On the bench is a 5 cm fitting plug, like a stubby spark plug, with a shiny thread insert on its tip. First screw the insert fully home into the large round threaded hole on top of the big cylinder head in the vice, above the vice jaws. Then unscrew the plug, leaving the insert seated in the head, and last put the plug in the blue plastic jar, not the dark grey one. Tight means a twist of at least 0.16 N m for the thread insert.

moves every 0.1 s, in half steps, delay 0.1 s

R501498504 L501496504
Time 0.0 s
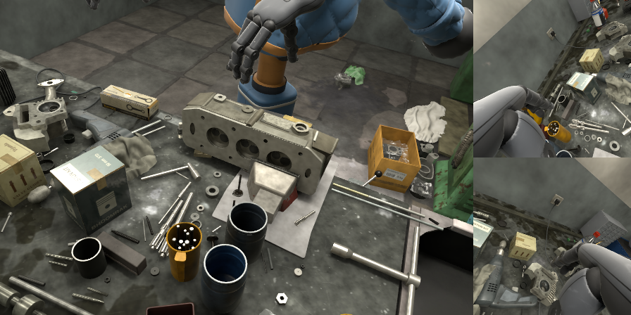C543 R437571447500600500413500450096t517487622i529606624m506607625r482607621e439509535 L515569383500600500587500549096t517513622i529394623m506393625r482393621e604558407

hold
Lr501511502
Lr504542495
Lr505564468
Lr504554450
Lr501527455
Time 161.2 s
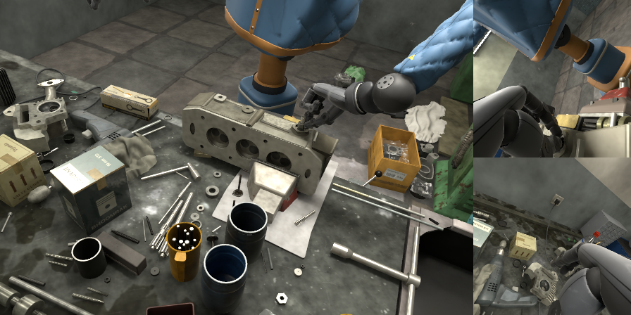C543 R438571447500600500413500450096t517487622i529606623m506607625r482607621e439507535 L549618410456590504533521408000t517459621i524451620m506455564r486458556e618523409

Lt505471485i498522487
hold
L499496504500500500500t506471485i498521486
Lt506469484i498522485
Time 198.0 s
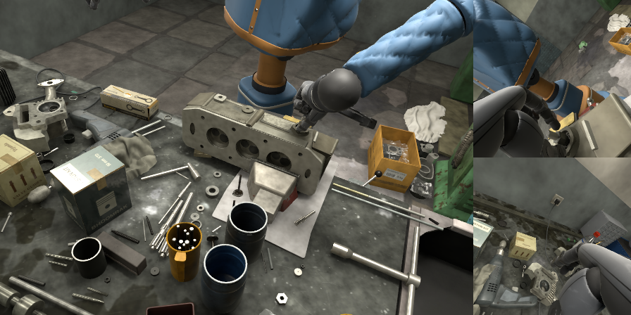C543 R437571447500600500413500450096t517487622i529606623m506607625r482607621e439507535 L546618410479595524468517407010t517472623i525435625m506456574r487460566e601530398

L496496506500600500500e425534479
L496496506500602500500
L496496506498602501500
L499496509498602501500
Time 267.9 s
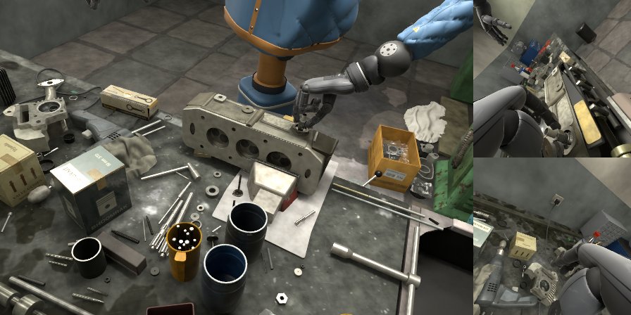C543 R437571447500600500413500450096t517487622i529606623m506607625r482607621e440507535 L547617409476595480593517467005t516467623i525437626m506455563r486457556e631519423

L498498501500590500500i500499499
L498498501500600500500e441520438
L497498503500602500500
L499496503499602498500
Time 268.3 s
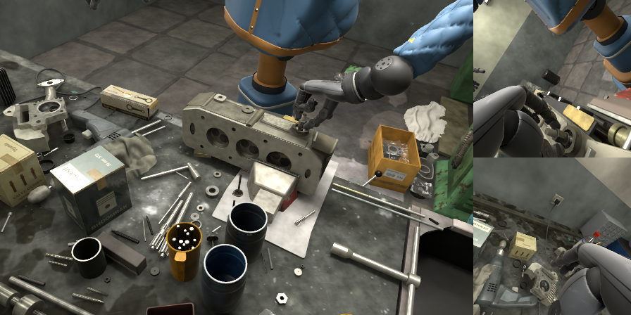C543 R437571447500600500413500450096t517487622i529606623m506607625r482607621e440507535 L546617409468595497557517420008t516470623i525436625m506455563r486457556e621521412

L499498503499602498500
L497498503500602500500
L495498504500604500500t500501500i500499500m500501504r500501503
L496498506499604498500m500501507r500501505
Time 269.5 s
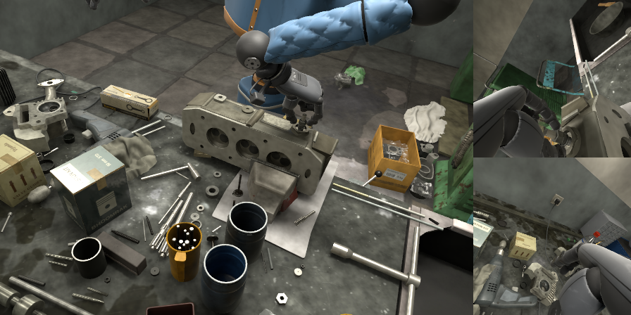C543 R437571447500600500413500450096t517487622i529606623m506607625r482607621e439507535 L546617411520595525402516515010t517472624i525435625m506456574r487459566e576538392

L502496506500600500500e470494498
L502496506500598500500
L504498505498594501500
L504498505498570501500
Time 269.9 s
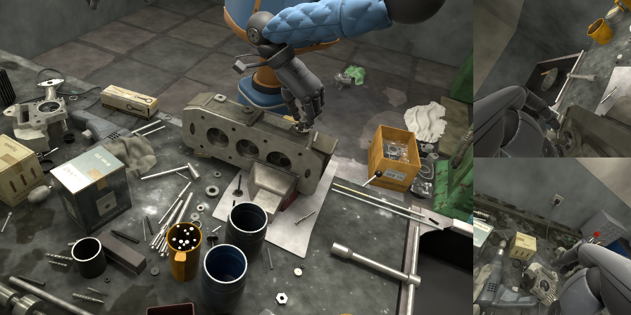C543 R437571447500600500413500450096t517487622i529606623m506607625r482607621e440507535 L546617411532595504442516580010t517472624i525435625m506456575r487460566e571538391

L502498506498542501500
L499498503498518501500
L501496502500504500500
L501496502
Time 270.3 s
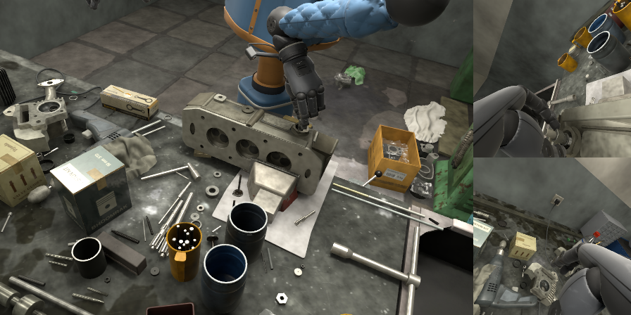C543 R437571447500600500413500450096t517487622i529606623m506607625r482607621e440507535 L547617411531595492475517595010t517472624i525435625m506456575r487460566e573539391

hold
Lt500497500i500502500
Lt500494500i500504500
L501498502
Lt500495500i500504500
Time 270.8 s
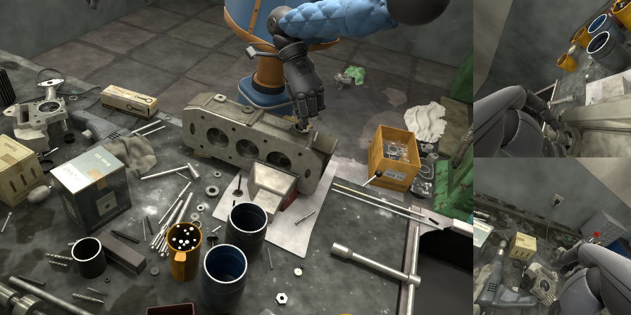C543 R437571447500600500413500450096t517487622i529606623m506607625r482607621e440507535 L547617411531595492475516596007t517470624i525436625m506456575r487460566e573538391

Lt500499500i500501500
Lt501492498i500507498m500500499r500500499
Lt502486495i499513495m500500497r500500497
Lt502482493i499517493
Lm500500497r500500497
Lt503482494i499517494m500500497r500500497
Lm500500497
Lm500500497r500500497
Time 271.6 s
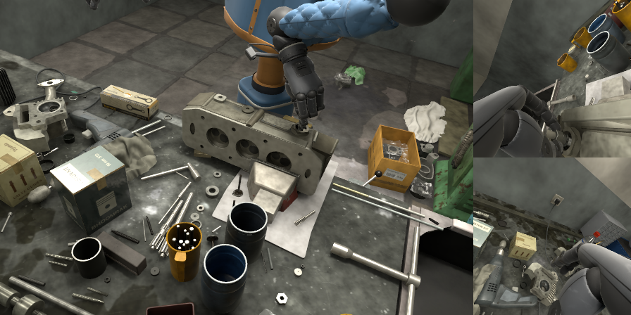C543 R437571447500600500413500450096t517487622i529606623m506607625r482607621e440507535 L547617411531595492475516595001t516465623i525440624m506456570r487459562e573539391

Lm500500497r500500497
L501496504500496500500
L501496502500490500500m500500497r500499497
L501496502500478500500
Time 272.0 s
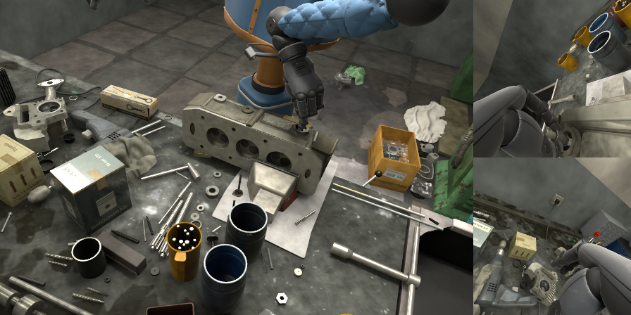C543 R437571447500600500413500450096t517487622i529606623m506607625r482607621e440507535 L547617411531595493473516595001t515465623i525440625m506456567r487459559e573539391

L499496503500466500500
L499496503500452500500t505482494m500499498r500499499e485496499
L501496502500438500500
L500496500500422500500
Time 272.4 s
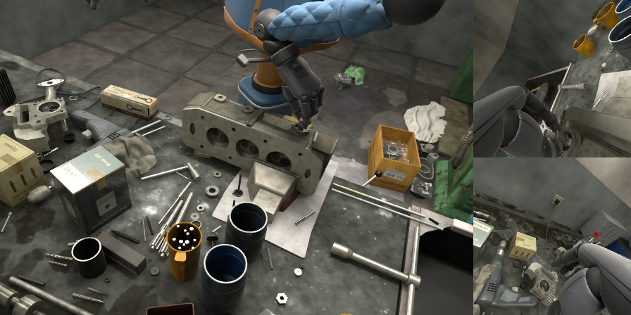C543 R437571447500600500413500450096t517487622i529606623m506607625r482607621e440507535 L547617411532595500451516585001t515465623i525440625m506456565r487458557e571538391

L500496500500410500500
L500496500500408500500
L501496502500408500500
L503496501500406500500
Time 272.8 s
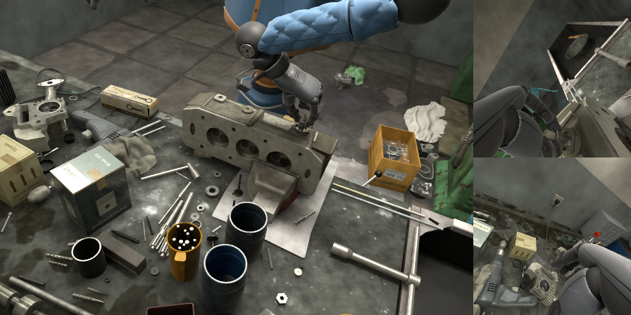C543 R437571447500600500413500450096t517487622i529606623m506607625r482607621e440507535 L546617411523595521406517529001t515465623i525440625m506455564r486458557e573538391

L503496501501406502500t506485495i499514494r500499500
L503496501501408502500t506487496i499513495e542484505
L503496501500408500500t506489497i499511496
L503496501500408500500t505493498i499508498
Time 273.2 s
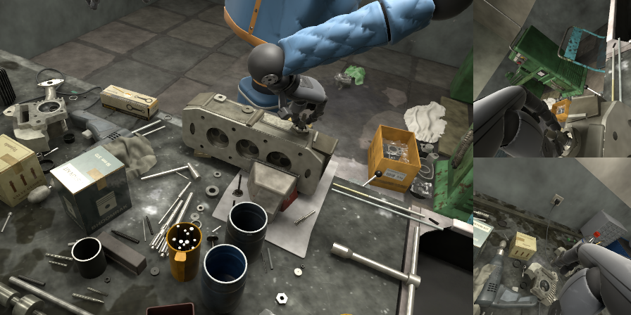C543 R437571447500600500413500450096t517487622i529606623m506607625r482607621e439507535 L546617410503595531410516459002t516465623i525439625m506455564r486457557e582535392

L503498503501408502500
L503498503501408502500
L505498503500408500500t503491498i499510497
L505498503500406500500t502492498i499509497
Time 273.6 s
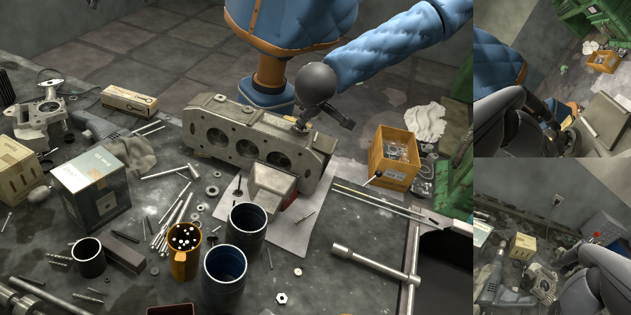C543 R437571447500600500413500450096t517487622i529606623m506607625r482607621e439507535 L546617410482595526460517410003t518466623i525439625m506455564r486457557e597532396

L504498505501406502500t502491498
L504498505499408503500t503489497i499511496
L502498506498408501500t503487496i499513495e572472552
L502498506500408500500t504485495i499514494
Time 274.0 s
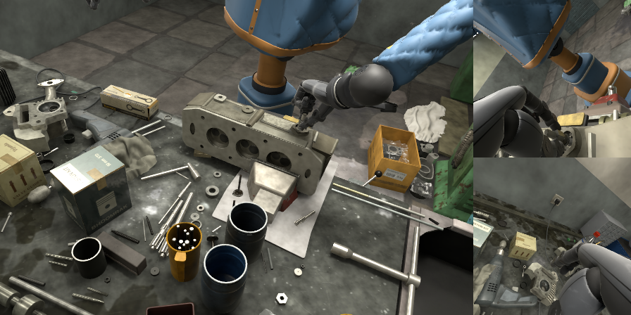C543 R437571447500600500413500450096t517487622i529606623m506607625r482607621e439507535 L546617410470595507530516406002t517466624i525439625m506455564r486457557e613524405

L502498506501408502500t504483494i499516494
L501498504498406501500t504482494
L499496504498410501500i499517493
L499496504498434501500t505482494
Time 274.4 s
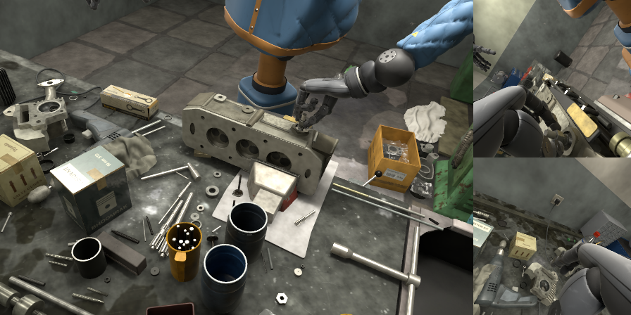C543 R437571447500600500413500450096t517487622i529606623m506607625r482607621e439507535 L547617410473595485585516449002t516466623i525440624m506455564r486457557e627519418

L501498502498460501500
L501498502498482501500
hold
L501498502500500500500
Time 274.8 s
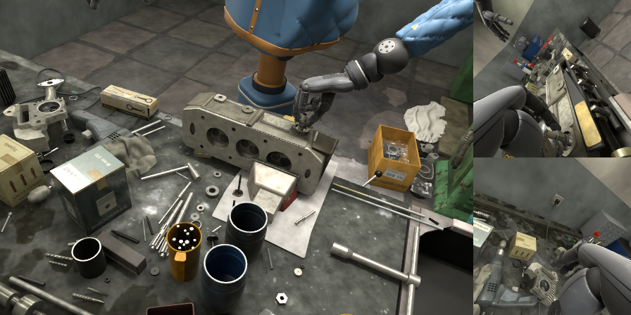C543 R437571447500600500413500450096t517487622i529606623m506607625r482607621e440507535 L547617410478595478595516474002t516466623i525440624m506455564r486457557e632520424

hold
Lt505486495i499512495
Lt502495499i500504499
L501498502500502500500t500501500i500499500
L501498502500506500500t500502500i500499500
L500498500500510500500t500502500i500499500
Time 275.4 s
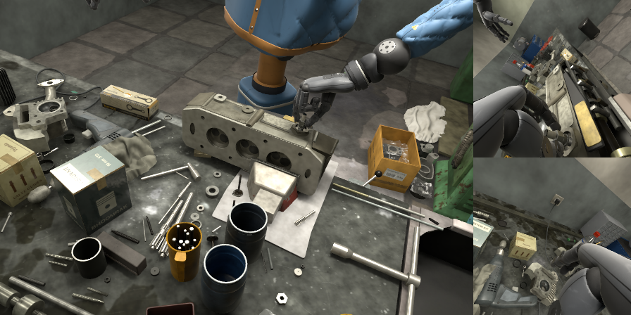C543 R437571447500600500413500450096t517487622i529606623m506607625r482607621e440507535 L547617410478595479595516472004t516467624i525438625m506455564r486457557e632520424

L500496500498518501500t500502500i500498500
L500496500498532501500t500503500i500497500
L500498500500560500500e471504463
L498498501500586500500t500504500m500501503r500501503
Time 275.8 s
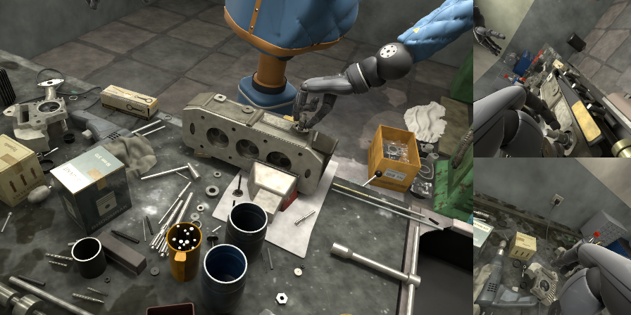C543 R437571447500600500413500450096t517487622i529606623m506607625r482607621e440507535 L546616409473595483587516453008t516470624i525436625m506455564r486457557e629519421

L499498498500598500500t501502500i500501500m500501507r500502506
L498498501502602499500i500501500m500502507r500503507
L498498501500602500500i500500501m500500507r500502506
L496496501500600500500
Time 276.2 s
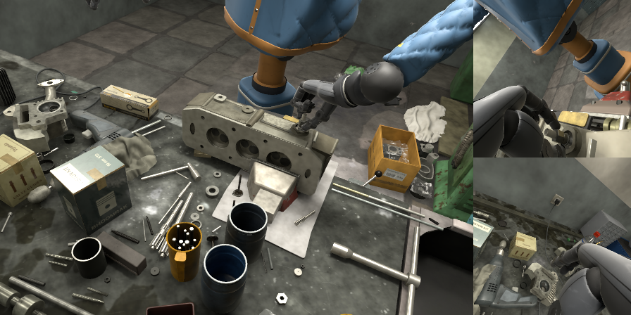C543 R437571447500600500413500450096t517487622i529606623m506607625r482607621e439507535 L546617409469595507531517406009t516472624i525436625m506457570r487459563e617523408

L497496503499600498500r500500502
L497498503499602498500i500500499m500500502
L495498504499602498500i500500499r500500501
L495498504498602501500r500500501e418526470
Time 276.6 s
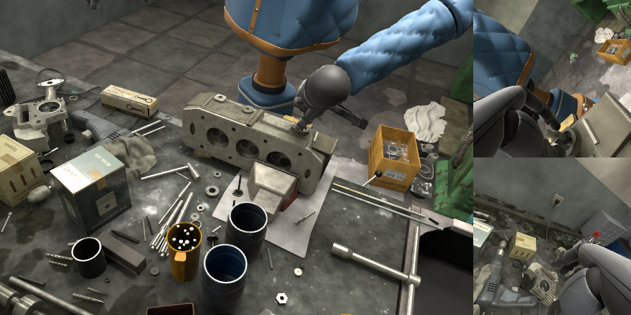C543 R437571447500600500413500450096t517487622i529606623m506607625r482607621e439507535 L546617410482595527456517412010t517472624i525435625m506456574r487460565e600530398

L496498506498600501500
L496496508500600500500
L499496509500602500500
L498498507500602500500e440510491
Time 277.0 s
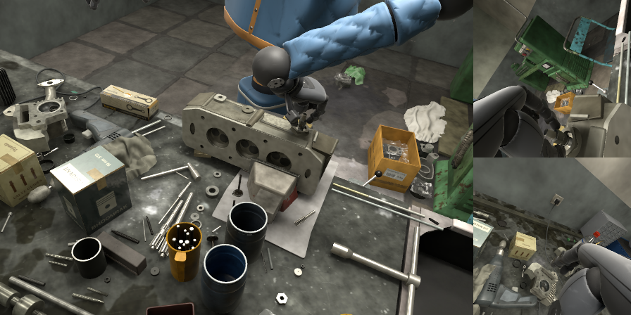C543 R437571447500600500413500450096t517487622i529606623m506607625r482607621e439507535 L546616411506595532407516468010t517472624i525435625m506457574r487460566e584535393

L498498507499600498500
L498496507498600501500
L501498508498600501500
L503498508498600501500
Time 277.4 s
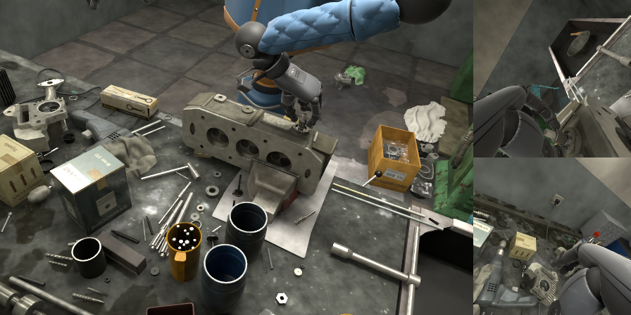C543 R437571447500600500413500450096t517487622i529606623m506607625r482607621e440507535 L546616411526595518411516544010t517472624i525435625m506457574r487460566e574538391

L502498506500600500500e489502499
L504498505500594500500
L501496504498568501500
L501496504498540501500
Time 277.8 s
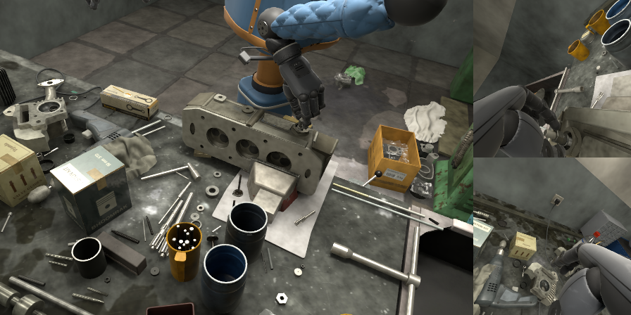C543 R437571447500600500413500450096t517487622i529606623m506607625r482607621e440507535 L547616411532595496463516592010t517472624i525435625m506457574r487460566e572539391

L501498502498518501500
L501498502500506500500
hold
hold
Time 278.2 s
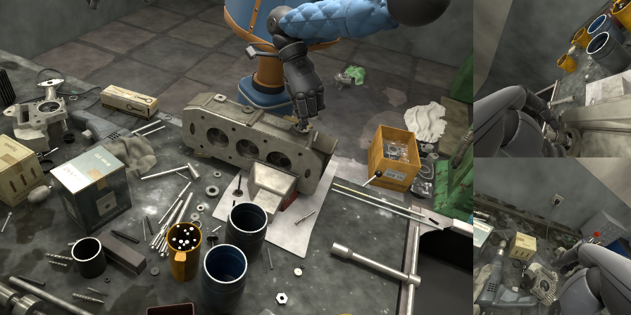C543 R437571447500600500413500450096t517487622i529606623m506607625r482607621e440507535 L547616411531595492476516596010t517472624i525435625m506457574r487460566e573539392

Lt500497500i500502500
Lt500495500i499504500
hold
Lt500495500i499504500
Lt500499500i500500501
Lt501494498i500506498
Lt502487496i499513495m500500497r500500497
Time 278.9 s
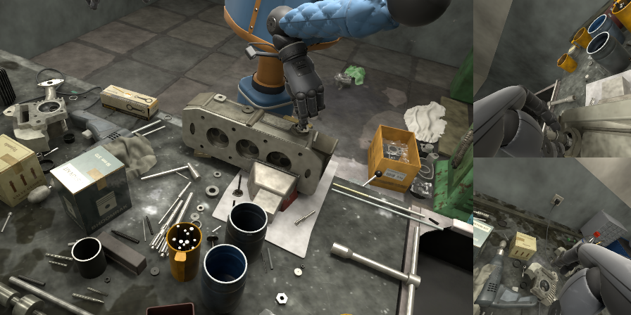C543 R437571447500600500413500450096t517487622i529606623m506607625r482607621e440507535 L547616411531595492475516596003t516467624i525439625m506457574r487460566e573539392

Lt502482494i498518493
Li499516493m500500497
L501496504t503483494i499517493m500500497r500500497
Lt504483494m500500497
Lm500500497r500500497
L501496504500498500500m500500497r500500497
L501496504500494500500
L501496504500490500500m500500497r500499497
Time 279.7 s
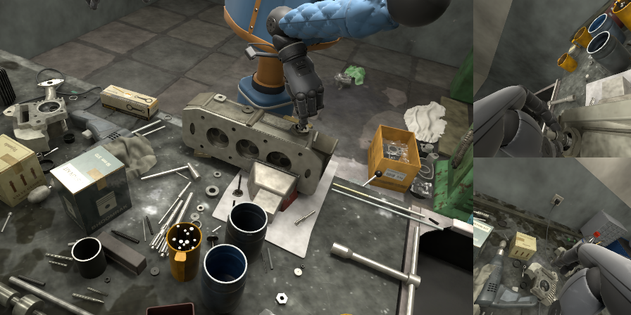C543 R437571447500600500413500450096t517487622i529606623m506607625r482607621e440507535 L547617411531595492474516595001t515466623i525440624m506456568r487460560e573539392

L501496504500480500500
L501496504500468500500
L501496502500452500500m500499498r500499499
L501496502500436500500
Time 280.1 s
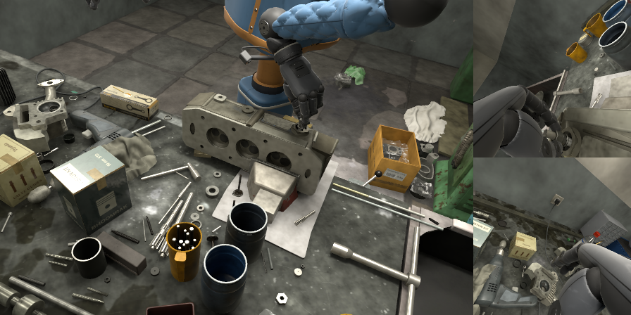C543 R437571447500600500413500450096t517487622i529606623m506607625r482607621e440507535 L547617411532595498456516588001t515465623i525440624m506456565r487459557e572539392

L500496500500422500500
L500496500500412500500e504492499
L501496502500406500500
L501496502500406500500
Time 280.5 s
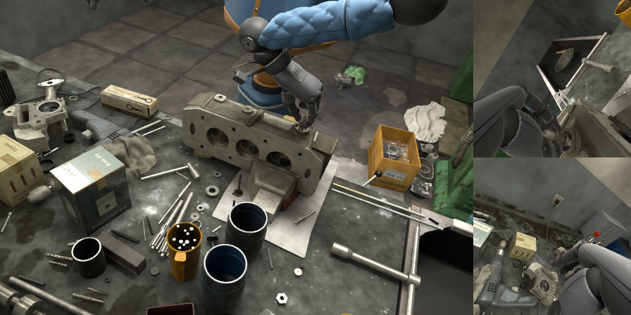C543 R437571447500600500413500450096t517487622i529606624m506607625r482607621e440507535 L546617411527595517413516546001t515465623i525440624m506455564r487458557e572538391

L503496501500408500500
L503496501500408500500t506484495r500499499
L503496501500406500500
L503496501501406502500
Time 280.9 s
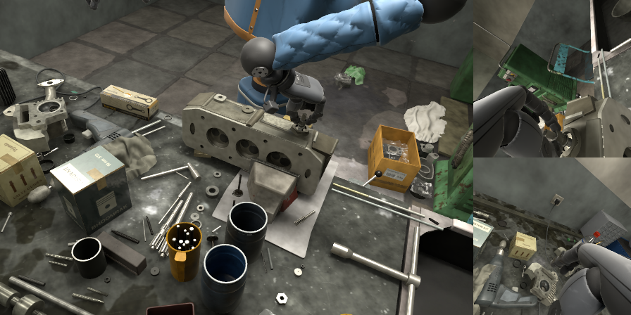C543 R437571447500600500413500450096t517487622i529606623m506607625r482607621e439507535 L546617410509595530404517476001t515465623i525440624m506455564r486457556e580537392

L503496503501408502500
L503496503500408500500
L503496503500408500500
L501496504501408502500
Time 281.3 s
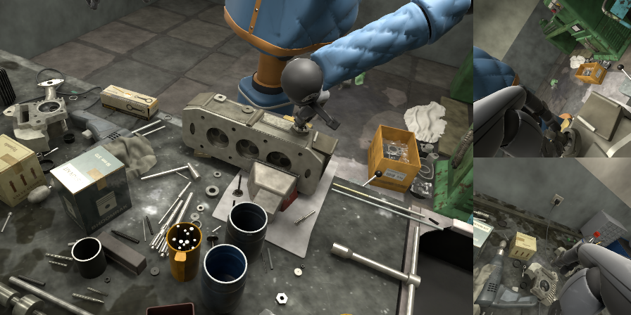C543 R437571447500600500413500450096t517487622i529606623m506607625r482607621e439507535 L546617410487595528445517418002t515466623i525440624m506455564r486457556e593533395

L501496504501408502500
Re501502497 L501496504501406502500e572472539
L501496504498406501500
L501496504498408501500
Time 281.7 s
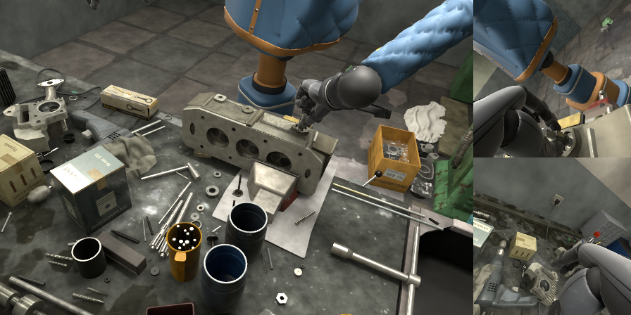C543 R437571447500600500413500450096t517487622i529606623m506607625r482607621e439507535 L546616410471595512513517402002t516466623i525440624m506455564r486457556e609526402

L501496504501408502500
L501496504499406503500e559478556
L499498504498406501500
L499498504498412501500
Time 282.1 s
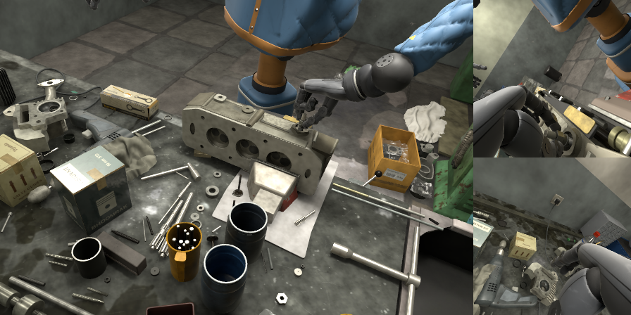C543 R437571447500600500413500450096t517487622i529606623m506607625r482607621e439507535 L546616410470595490574516435002t516466623i525440624m506455564r486457556e624519414

L501496504500434500500
L501496502500460500500
L501498502498480501500
Lt506482494
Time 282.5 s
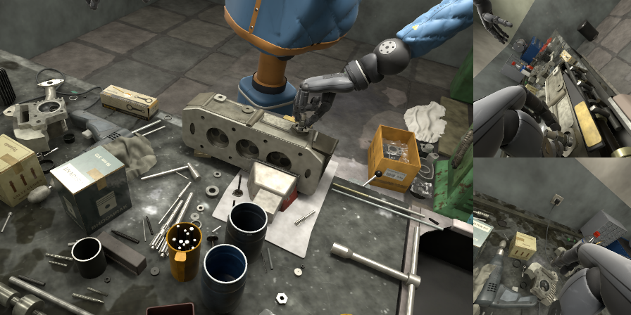C543 R437571447500600500413500450096t517487622i529606623m506607625r482607621e440507535 L547616410478595479595516473002t516466623i525440624m506455564r486457556e631519423

hold
hold
L500496500500502500500t504487496i499513496
L500496500500504500500t501495499i499504499
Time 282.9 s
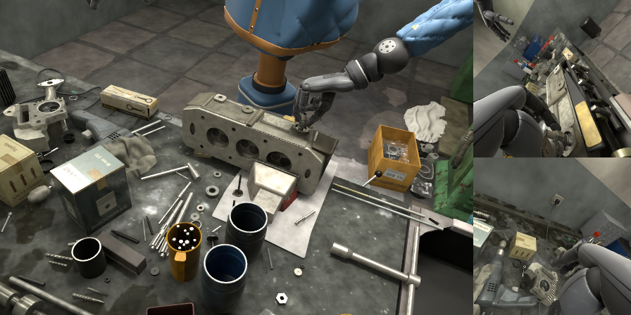C543 R437571447500600500413500450096t517487622i529606623m506607625r482607621e440507535 L547616410478595478595516474002t516466623i525440624m506455564r486457556e632520424

L501498502500506500500t500501500i500499500
L501498502500508500500t500501500
L500498500500518500500t500502500i500498500
L500498500498532501500t500502500i500498500
